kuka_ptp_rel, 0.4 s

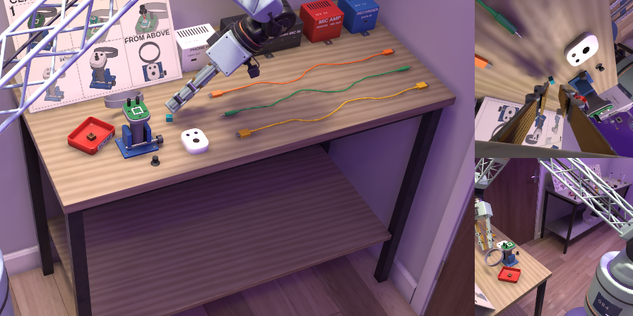R joints 72 58 79 22 80 57, 383 -671 62, 18 63 -76, -68 64 37, 27. Torso joints 144. Base. Camera -1044 -53 1342, 63 -36 -69, -43 -90 7

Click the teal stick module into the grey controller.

PTP_REL {A1 -4.64, A2 -7.34, A3 10.66, A4 -7.97, A5 -18.19, A6 31.47}
GRIP(30.0)
